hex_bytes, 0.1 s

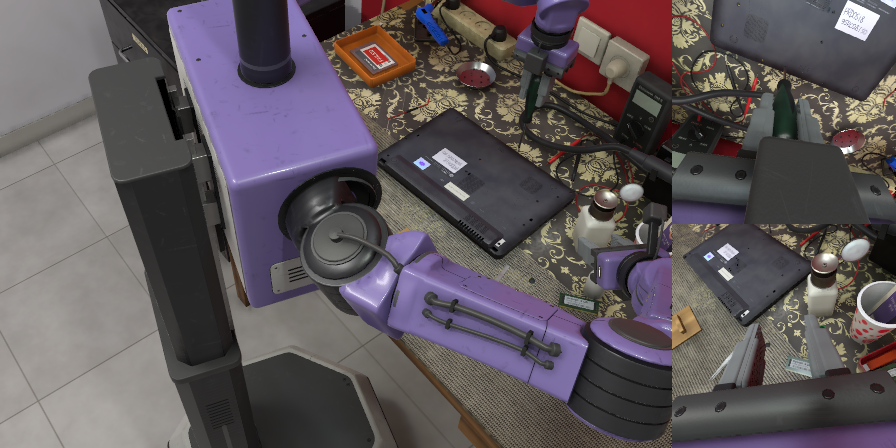R 405 919 696, -9 58 81, 99 0 11, 42. L 356 904 1034, -1 100 -1, -79 0 62, 23. Base. Camera 1096, 0 78 63, 100 1 0

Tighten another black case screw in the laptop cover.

8008008008008008008E985477B7FF7FF7F7560FFF800800800
